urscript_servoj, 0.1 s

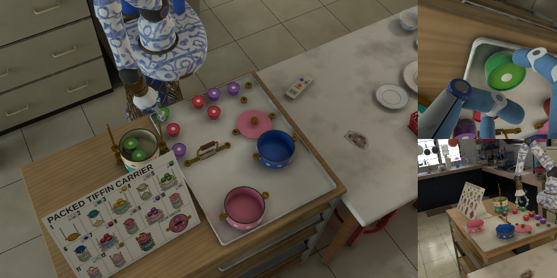R joints 64 32 27 138 -7 19 -111, 305 -138 46, 4 22 -97, 20 95 22, 56, tips 0 29 102, 34 20 146, -34 20 146. Torso joints 581. Base. Camera 1308 -420 1419, -49 25 -84, 46 89 -1
servoj([1.1129, 0.5575, 0.4627, 2.4090, -0.1257, 0.3373, -1.9418])
rq_move(155)
set_thumb([0.000, 0.029, 0.102])
set_index([0.034, 0.020, 0.146])
set_middle([-0.034, 0.020, 0.146])
set_torso([0.581])
set_base([0.000, 0.000, 0.0000])

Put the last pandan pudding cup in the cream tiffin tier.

servoj([1.0723, 0.5894, 0.4352, 2.4145, -0.1386, 0.2930, -1.9188])
set_thumb([0.000, 0.028, 0.102])
